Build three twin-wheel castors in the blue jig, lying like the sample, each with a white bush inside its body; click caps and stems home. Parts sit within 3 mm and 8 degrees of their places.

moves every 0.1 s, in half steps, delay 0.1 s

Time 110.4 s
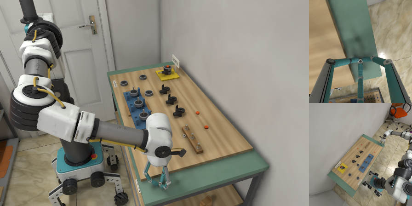C536 R498690382500600500454500411011t500488699i510506699m490506699e417581366

Rm507495497
hold
Ri492496497
hold
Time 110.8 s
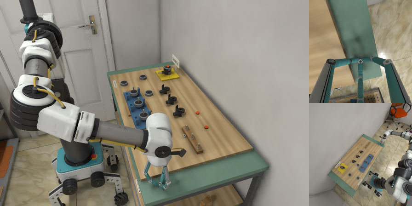C536 R498690382500600500454500411010t500488699i510505699m491505699e417581366

R497490503
R497470503
R496448509
R491424525
R488410546
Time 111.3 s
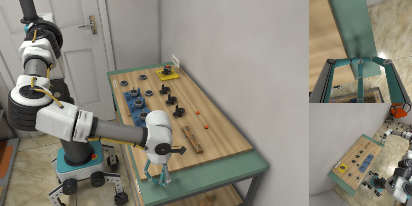C536 R498686383500600500454500411010t500488699i510505699m491505699e415581366

R483408571
R479416591
R474430606
R474442614
